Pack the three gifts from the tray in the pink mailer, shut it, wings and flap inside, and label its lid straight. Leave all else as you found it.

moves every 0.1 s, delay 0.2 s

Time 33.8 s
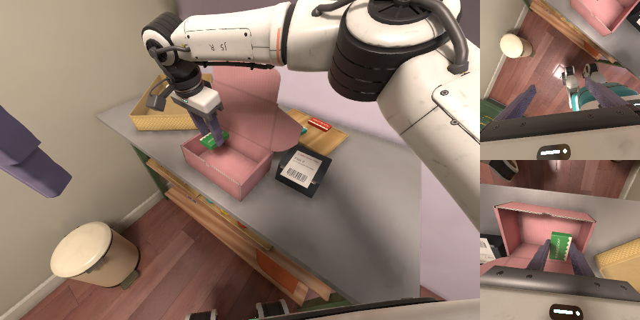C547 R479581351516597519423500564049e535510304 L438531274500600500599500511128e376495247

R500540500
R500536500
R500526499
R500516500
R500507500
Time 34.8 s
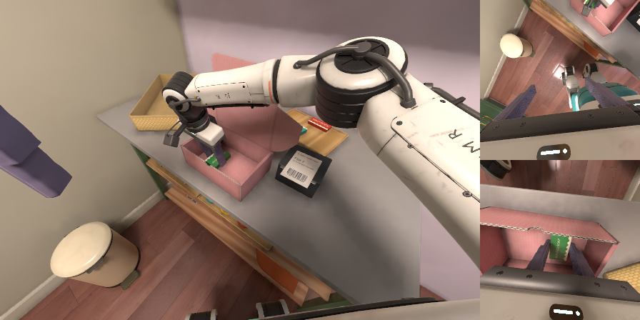C547 R479602352515597519423500564049e535520307 L438531274500600500599500511128e376495247

hold
hold
R500501500499500500515
hold
hold
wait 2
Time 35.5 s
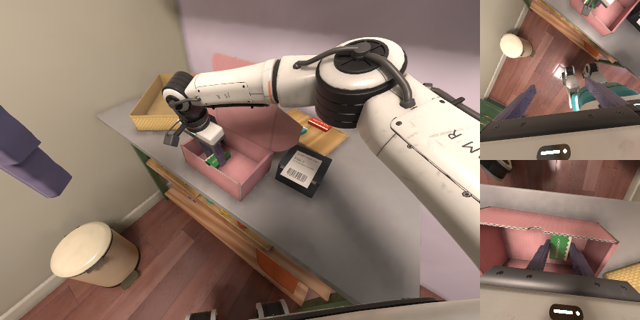C547 R479603351516597519423500564059e534520307 L438531274500600500599500511128e376495247

hold
R500495500
R500485500
R501472499
R503458498500501500500
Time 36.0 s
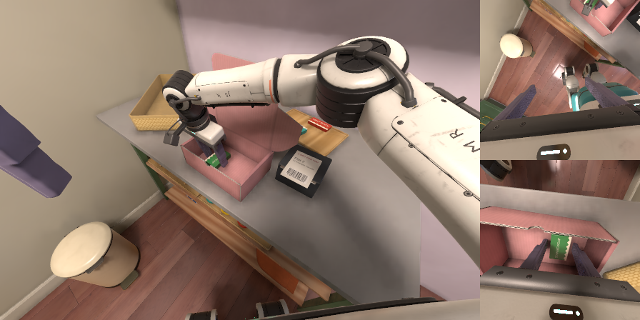C547 R479600351515597518423500564064e535519306 L438531274500600500599500511128e376495247

R509451493500504502500
R519452485500508504500
R529456478500512505500
R535460474500515506500
R538462473500517506500
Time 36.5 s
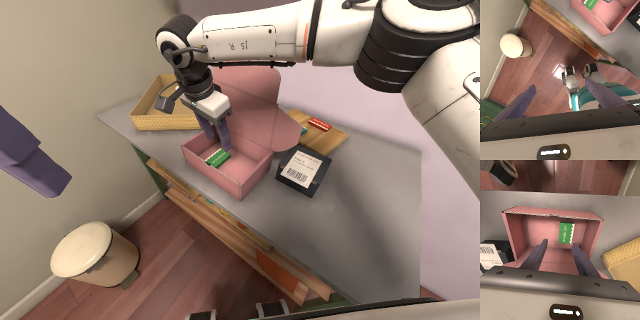C547 R487576345512598518430496572064e548504305 L438531274500600500599500511128e376495247

R540463474499518507500
R542464475499519508500
R543465477499520508500
R545465482499521508500
R547466489499521508500e550492474
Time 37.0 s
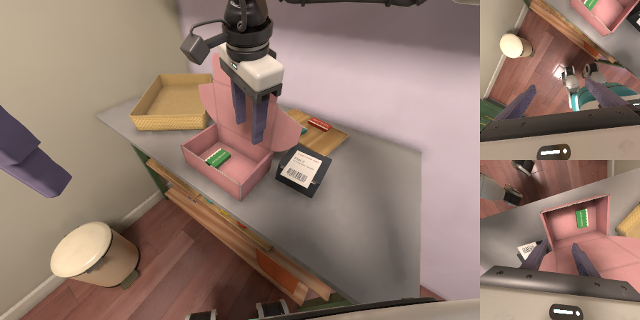C547 R509555332503599516459487590064e577492297 L438531274500600500599500511128e376495247

R547473502499522509500e545498476
R545482518499523509500e537506482
R539495534500523509500
R530508546500523509500
R523519551500523509500
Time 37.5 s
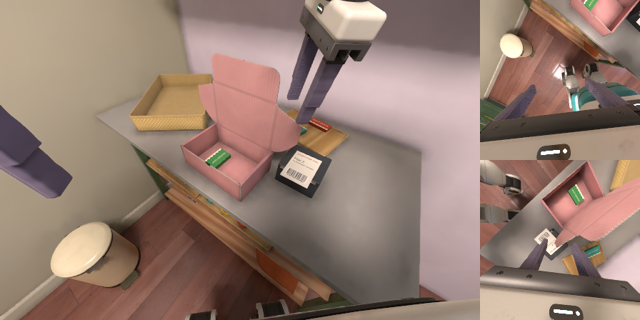C547 R532543336493598517502483599064e600494287 L438531274500600500599500511128e376495247

R518526552501523509500
R515530552502522509500
R514533551501521509500e497516511
R513536549501521509500
R512538548502520508500
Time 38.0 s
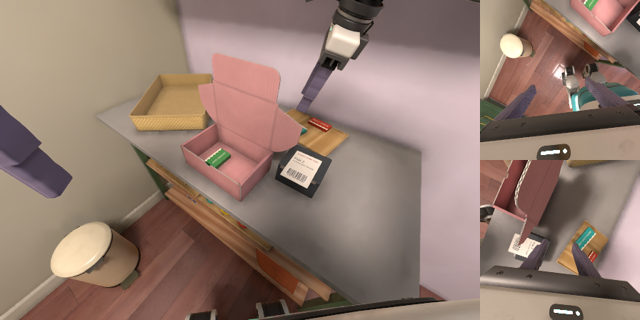C547 R543557364483596522545488588064e601503292 L438531274500600500599500511128e376495247

R511540547502519508500
R511541546502518508500
R511543543502517507500
R510544541501516506500
R508540534501513505500
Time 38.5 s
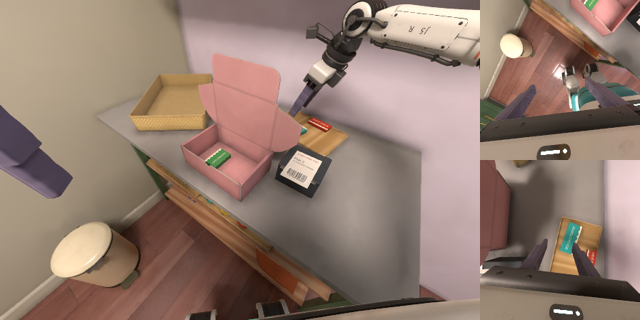C547 R550579388479593530574496567064e595516300 L438531274500600500599500511128e376495247

R504531523502508504500
R502519512502505502500
R500507505
R499501502
hold
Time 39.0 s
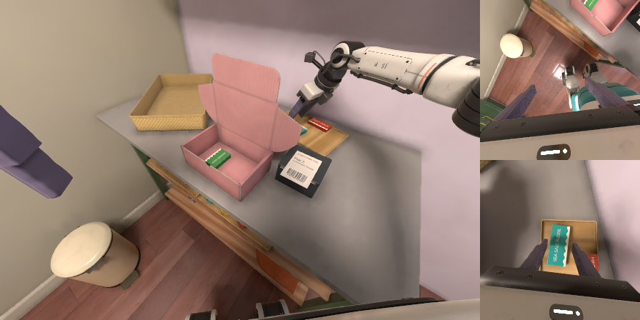C547 R553593399478591534584500555064e589525304 L438531274500600500599500511128e376495247

hold
R498504501
R497508503
R497514504
R498518503
